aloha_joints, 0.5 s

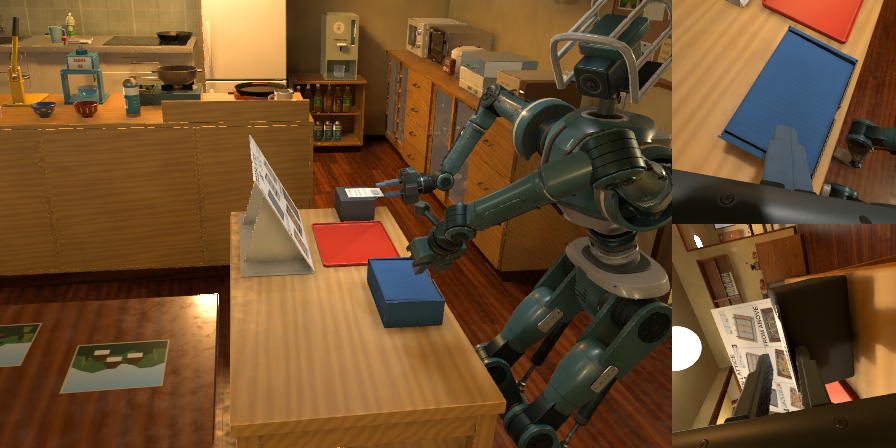R joints 10 96 -68 102 97 51 -98, 417 -529 161, 99 0 -14, -14 0 -99, 24. L joints 124 38 -147 106 -23 24 -66, 478 116 219, 16 -61 -78, -97 -25 0, 0. Torso joints 355. Base. Camera 864 1282 847, -15 -90 -40, -99 16 3
[2.164, 0.657, -2.558, 1.852, -0.404, 0.416, -1.148, 0.00, 0.172, 1.679, -1.193, 1.772, 1.692, 0.895, -1.702, 0.22, 0.355, 0.000, 0.000, 0.000]

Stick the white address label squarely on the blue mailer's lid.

[2.163, 0.656, -2.558, 1.853, -0.402, 0.413, -1.151, 0.00, 0.173, 1.676, -1.191, 1.769, 1.691, 0.892, -1.704, 0.00, 0.355, 0.000, 0.000, 0.000]
